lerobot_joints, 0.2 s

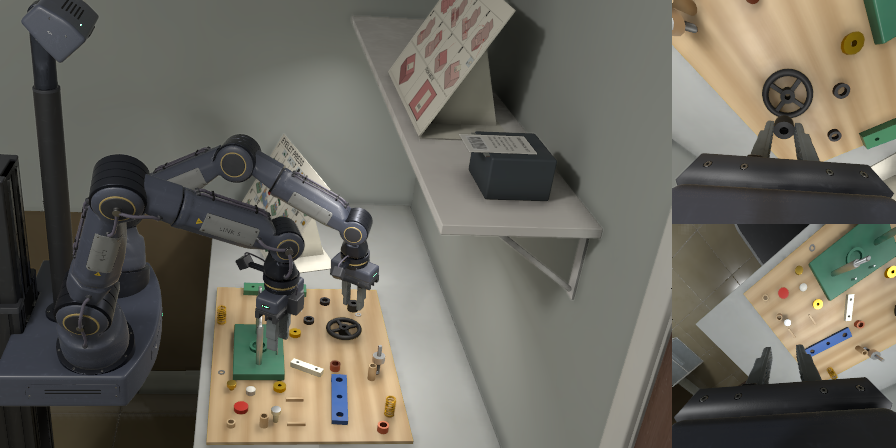R joints 4 16 5 99 -23 67 41, 437 -267 231, 0 0 -100, 51 86 0, 34. L joints -22 66 -18 54 -10 63 70, 641 83 87, 7 9 -99, -78 62 0, 28. Torso joints 521. Base. Camera 354 -1588 1190, 12 88 -47, 99 -9 8
{"right_j1.pos": 3.7, "right_j2.pos": 15.7, "right_j3.pos": 4.8, "right_j4.pos": 99.2, "right_j5.pos": -23.3, "right_j6.pos": 67.2, "right_j7.pos": 41.4, "right_grip.pos": 31, "left_j1.pos": -21.6, "left_j2.pos": 66.4, "left_j3.pos": -17.6, "left_j4.pos": 53.7, "left_j5.pos": -10.2, "left_j6.pos": 63.3, "left_j7.pos": 69.8, "left_grip.pos": 26, "t1.pos": 521.3, "forward.pos": 0.0, "left.pos": 0.0, "turn_left.pos": 0.0}

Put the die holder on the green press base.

{"right_j1.pos": 3.7, "right_j2.pos": 15.7, "right_j3.pos": 4.8, "right_j4.pos": 99.2, "right_j5.pos": -23.3, "right_j6.pos": 67.2, "right_j7.pos": 41.4, "right_grip.pos": 31, "left_j1.pos": -28.2, "left_j2.pos": 63.1, "left_j3.pos": -18.4, "left_j4.pos": 61.8, "left_j5.pos": -9.5, "left_j6.pos": 61.5, "left_j7.pos": 77.4, "left_grip.pos": 21, "t1.pos": 521.3, "forward.pos": 0.0, "left.pos": -0.1, "turn_left.pos": 0.0}
